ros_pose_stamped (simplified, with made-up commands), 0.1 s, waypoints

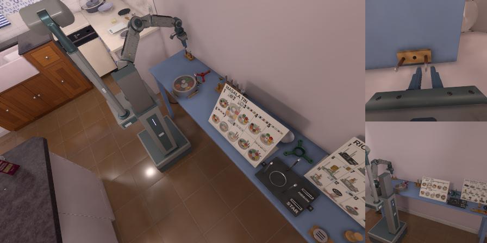R 267 -633 113, 0 -16 -99, 100 -1 1, 21. Base. Camera -1002 56 993, 54 -19 -82, -55 -82 -18
pose: {position: {x: 0.2665, y: -0.6331, z: 0.1132}, orientation: {x: 0.709, y: 0.700, z: -0.056, w: 0.059}}
gripper: {position: 0.0205}
base: {forward: 0.0000, left: 0.0000, turn_left: 0.000}

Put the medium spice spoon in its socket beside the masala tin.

pose: {position: {x: 0.2670, y: -0.6349, z: 0.0916}, orientation: {x: 0.713, y: 0.696, z: -0.057, w: 0.060}}
base: {forward: 0.0003, left: 0.0000, turn_left: 0.000}
